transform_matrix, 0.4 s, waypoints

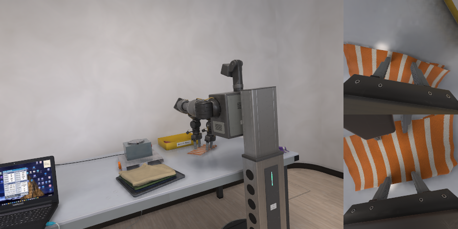R 465 3 23, 20 11 -97, 47 -88 0, 56. L 565 57 20, 0 0 -100, 47 -88 0, 56. Base. Camera -987 896 545, 92 -37 -12, -38 -92 -11
right matrix: 0.858 0.474 0.199 0.465 0.462 -0.880 0.109 0.003 0.227 -0.002 -0.974 0.023; gripper: 0.056
left matrix: 0.883 0.469 -0.003 0.565 0.469 -0.883 0.000 0.057 -0.003 -0.002 -1.000 0.020; gripper: 0.056
base: 0.000 0.000 0.000

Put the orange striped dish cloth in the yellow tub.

right matrix: 0.857 0.475 0.199 0.465 0.462 -0.880 0.110 0.004 0.227 -0.002 -0.974 0.013
left matrix: 0.881 0.473 0.002 0.565 0.473 -0.881 0.001 0.057 0.002 0.000 -1.000 0.010
